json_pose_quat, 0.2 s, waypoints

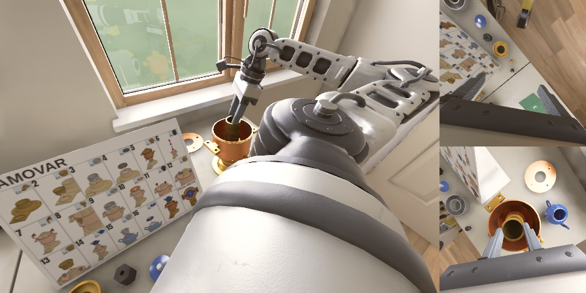R 219 -505 241, 25 16 -96, 55 -84 0, 42. L 390 103 320, 0 0 -100, 0 100 0, 110. Base. Head -66 43. Camera 74 -75 531, 30 -66 -69, -91 -41 0
{"right": {"position": [0.219, -0.505, 0.241], "rotation": [0.040, -0.948, -0.283, -0.143], "gripper": 0.042}, "left": {"position": [0.390, 0.103, 0.320], "rotation": [0.000, -0.001, 1.000, 0.000], "gripper": 0.110}, "base": [0.000, 0.000, 0.000], "head": [-1.143, 0.758]}

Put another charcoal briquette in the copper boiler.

{"right": {"position": [0.220, -0.505, 0.246], "rotation": [0.038, -0.950, -0.275, -0.145]}, "left": {"position": [0.390, 0.102, 0.320]}}
